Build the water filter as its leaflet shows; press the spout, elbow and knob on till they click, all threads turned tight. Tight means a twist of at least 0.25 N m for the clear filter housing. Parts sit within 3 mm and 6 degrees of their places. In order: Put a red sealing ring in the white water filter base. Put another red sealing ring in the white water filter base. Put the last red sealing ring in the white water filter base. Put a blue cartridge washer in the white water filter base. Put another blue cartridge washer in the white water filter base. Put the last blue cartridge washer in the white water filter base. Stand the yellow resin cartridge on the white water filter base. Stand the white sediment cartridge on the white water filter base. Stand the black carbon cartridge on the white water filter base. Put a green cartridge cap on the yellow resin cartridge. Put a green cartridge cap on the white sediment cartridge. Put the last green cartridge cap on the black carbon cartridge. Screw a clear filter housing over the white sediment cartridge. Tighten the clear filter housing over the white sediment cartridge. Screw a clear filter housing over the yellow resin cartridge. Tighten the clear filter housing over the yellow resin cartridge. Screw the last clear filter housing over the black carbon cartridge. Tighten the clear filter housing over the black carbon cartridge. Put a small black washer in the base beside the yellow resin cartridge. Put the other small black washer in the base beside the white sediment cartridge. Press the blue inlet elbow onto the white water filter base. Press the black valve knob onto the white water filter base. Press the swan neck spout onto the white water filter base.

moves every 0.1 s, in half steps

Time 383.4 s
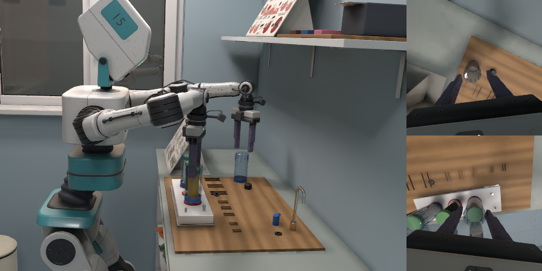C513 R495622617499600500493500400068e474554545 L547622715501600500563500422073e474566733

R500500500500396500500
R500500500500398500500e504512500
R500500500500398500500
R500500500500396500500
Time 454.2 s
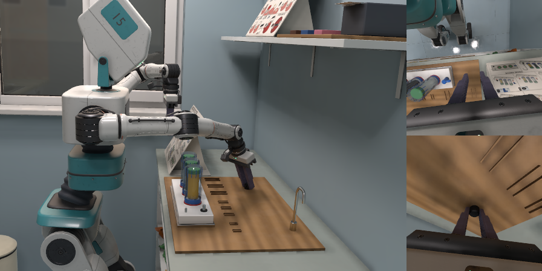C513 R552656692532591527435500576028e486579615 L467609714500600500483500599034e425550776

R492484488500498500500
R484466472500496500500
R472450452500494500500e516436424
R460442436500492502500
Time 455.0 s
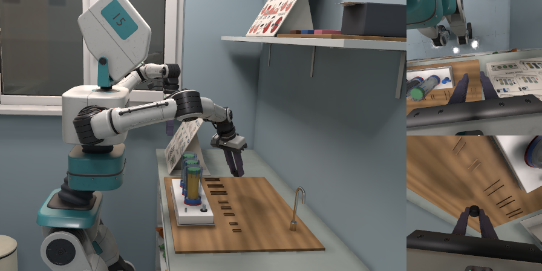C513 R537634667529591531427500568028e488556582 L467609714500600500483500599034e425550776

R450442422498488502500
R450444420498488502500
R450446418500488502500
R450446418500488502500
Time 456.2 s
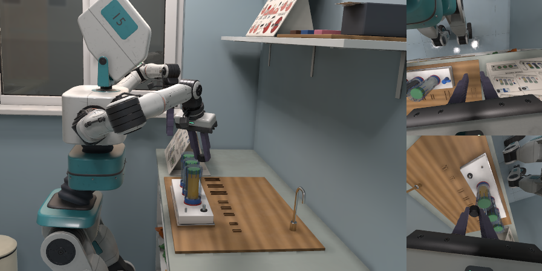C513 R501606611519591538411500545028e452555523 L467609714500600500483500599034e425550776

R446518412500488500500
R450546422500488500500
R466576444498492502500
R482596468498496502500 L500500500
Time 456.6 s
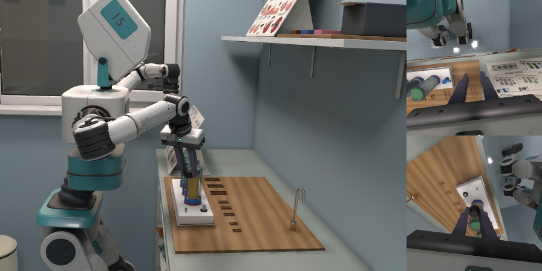C513 R492616597517590540408500539028e435570513 L466608713500600500483500599034e425550776

R492604486
R498600496
R500580498
R500556500
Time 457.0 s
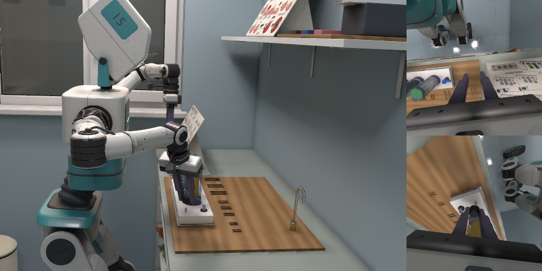C513 R491638595516591539408499538028e431575512 L467609714500600500483500599034e425550776

R500528500
hold
hold
R498502500
R496506502
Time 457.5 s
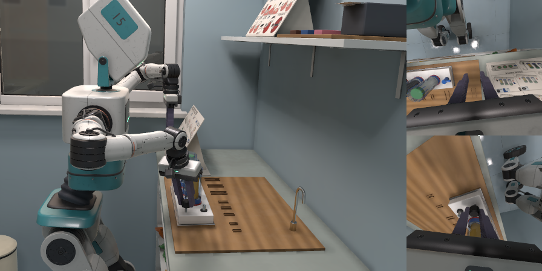C513 R490641595516591539408500538028e431576512 L467609714500600500483500599034e425549776

R498510502
R500516500
R500518500
R500518500
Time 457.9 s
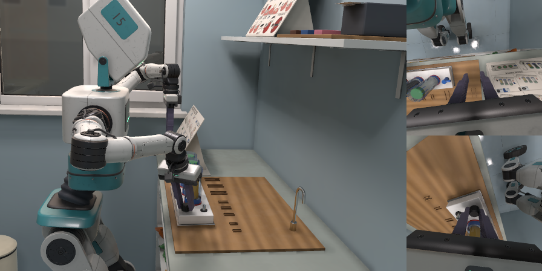C513 R490644596516591539408500538028e431576512 L467609714500600500483500599034e425549776

hold
R500502500
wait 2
R500510502
R502518504
R502528504
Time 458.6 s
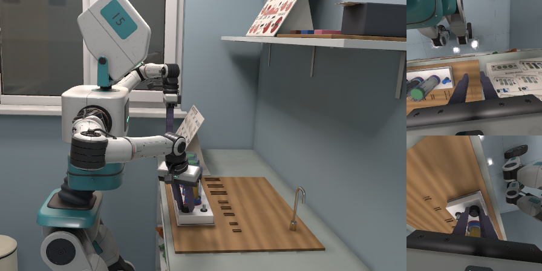C513 R490645596517590539408500538028e431576512 L466608713501600500483500599034e425549776

R502536506
R502536506
R502536506
hold
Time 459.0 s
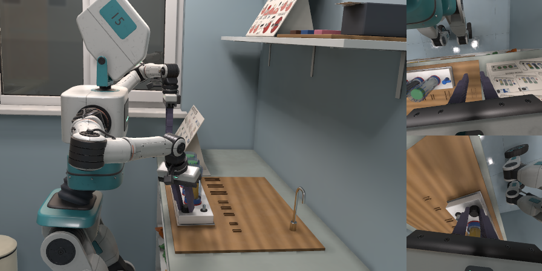C513 R490645596517590540408500538028e431576512 L466609713501600500483500599034e425549776

hold
R502522504
R500510502
R500502500
R500498500
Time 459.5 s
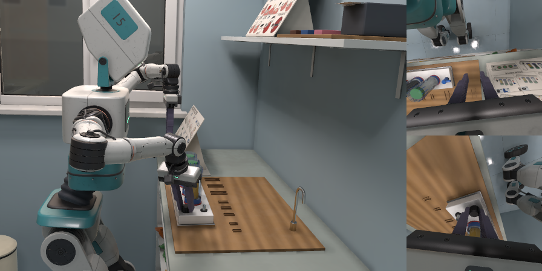C513 R490645596516590540408500538028e431577512 L467609714500600500483500598034e425550776

R500496500
hold
hold
R500496500498498500514
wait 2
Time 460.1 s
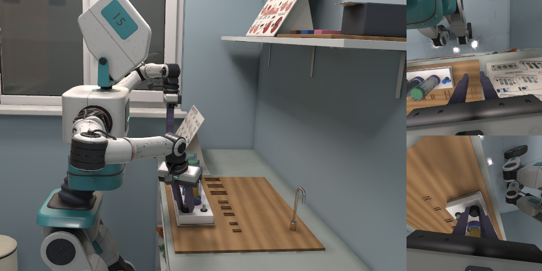C513 R490645596516590540407500538028e431577512 L467608713500600500483500599034e425549776

hold
hold
hold
R500492498500502502500
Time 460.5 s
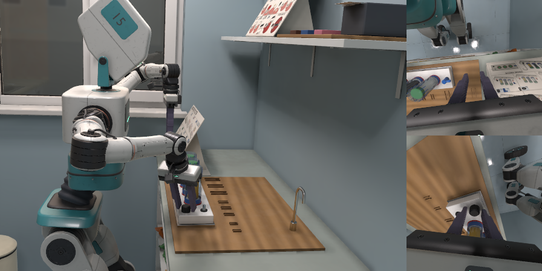C513 R490644596516591539407500538042e431576512 L467609713500600500483500599034e425549776

R502474498
R522458498500508502500
R552452496498518504500e536470512
R576454494496526506500e556458520
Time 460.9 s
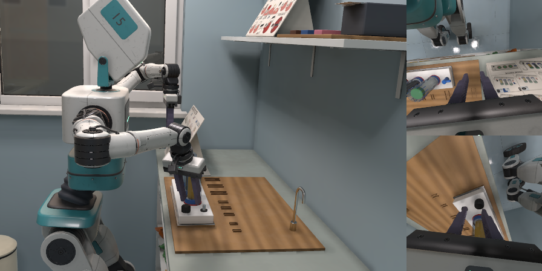C513 R496636595517591538410498544042e435573513 L466608713500600500483500599034e425549776

R590462491496530506500e562458526
R596470491496532506490e564460532
R600474489496534506500e564462536
R600478489498536506500e562470540
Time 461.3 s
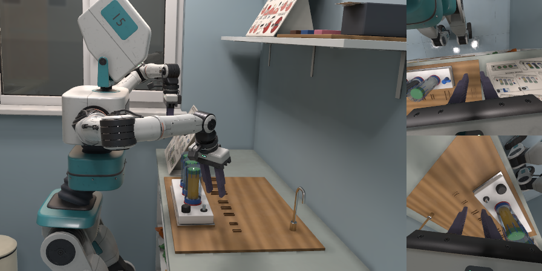C513 R517629593520593530424495565032e450564520 L467608714500600500483500599034e425550776

R600482489498536504500e558472542
R602482491498536502500e556474546
R602482491498536502500e556476552
R602486489498536502500e554480556
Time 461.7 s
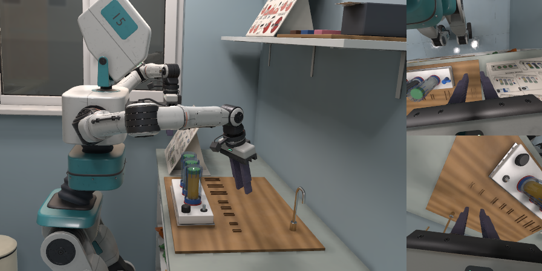C513 R539624591524594523445494583032e463558531 L466609714500600500483500599034e425550776

R602488489498536500500
R600488489498536498500
R598490489500536498500
R584490490500530498500
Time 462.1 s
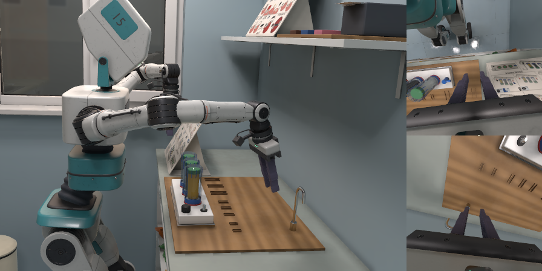C513 R562622589528595515470493595032e475556545 L467609714500600500483500599034e425550776

R562494492500522498500
R538498494498514498500
R516500498
hold
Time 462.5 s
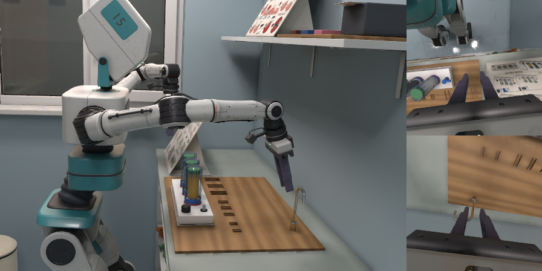C513 R571621588529595512481494598032e480557553 L467609714500600500483500599034e425550776

R500500498500500498500
hold
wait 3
R500502500
hold
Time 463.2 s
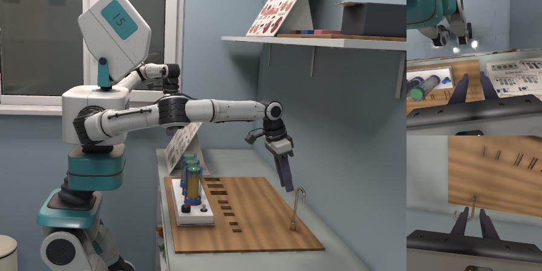C513 R571621588530595511481494598032e480557553 L467609714500600500483500599034e425550776

hold
hold
R504512500502502502500
R508526500502504504500
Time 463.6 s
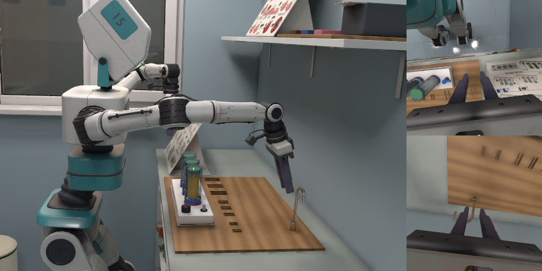C513 R571623587529595512482493598032e481558553 L466609714500600500483500599034e425550776

R514540504
R518552508
R520562508
R520566510
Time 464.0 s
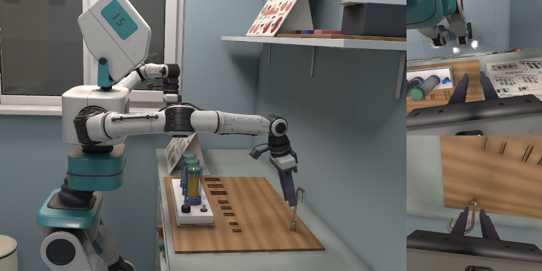C513 R575635589529595512483493598032e484564558 L467609714500600500483500599034e425550776

R520564508
R518556508
R514542506
R508528504
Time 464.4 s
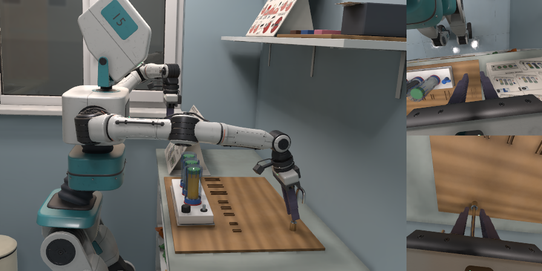C513 R578646590529595512483493598032e487572563 L467609714500600500483500599034e425550776

R504514502
R502504500
hold
R500500500500500500468
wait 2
